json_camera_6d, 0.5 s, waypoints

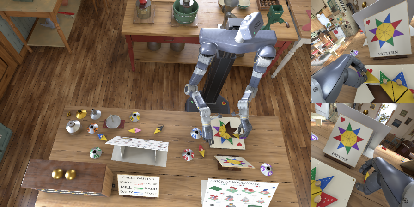R 419 274 1644, 27 63 73, -5 76 -64, 33, tips 15 23 124, 24 70 125, 7 71 125, -10 40 66, -22 39 60. L 646 235 1661, -15 70 70, -43 -68 59, 7, tips 16 -35 124, 24 -56 125, 6 -57 125, -10 -43 56, -22 -42 51. Base. Camera 1664, -1 -49 -87
{"right": {"position": [0.419, 0.274, 1.644], "rotation": [0.961, -0.136, -0.242, -0.054, 0.763, -0.644], "gripper": 0.033, "thumb": [0.015, 0.023, 0.124], "index": [0.024, 0.070, 0.125], "middle": [0.007, 0.071, 0.125], "ring": [-0.010, 0.040, 0.066], "little": [-0.022, 0.039, 0.060]}, "left": {"position": [0.646, 0.235, 1.661], "rotation": [-0.890, 0.214, -0.403, -0.433, -0.678, 0.595], "gripper": 0.007, "thumb": [0.016, -0.035, 0.124], "index": [0.024, -0.056, 0.125], "middle": [0.006, -0.057, 0.125], "ring": [-0.010, -0.043, 0.056], "little": [-0.022, -0.042, 0.051]}, "base": [0.000, 0.000, 0.000]}

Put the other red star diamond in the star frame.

{"right": {"position": [0.364, 0.322, 1.634], "rotation": [0.886, -0.451, -0.106, 0.281, 0.706, -0.650], "gripper": 0.032, "thumb": [0.015, 0.023, 0.124], "index": [0.024, 0.070, 0.125], "middle": [0.007, 0.071, 0.125], "ring": [-0.010, 0.041, 0.065], "little": [-0.021, 0.039, 0.060]}, "left": {"position": [0.617, 0.226, 1.697], "rotation": [-0.897, 0.214, -0.386, -0.418, -0.694, 0.587], "gripper": 0.000, "thumb": [0.016, -0.045, 0.121], "index": [0.023, -0.053, 0.123], "middle": [0.006, -0.051, 0.123], "ring": [-0.010, -0.043, 0.056], "little": [-0.021, -0.042, 0.051]}, "base": [0.000, 0.000, 0.000]}
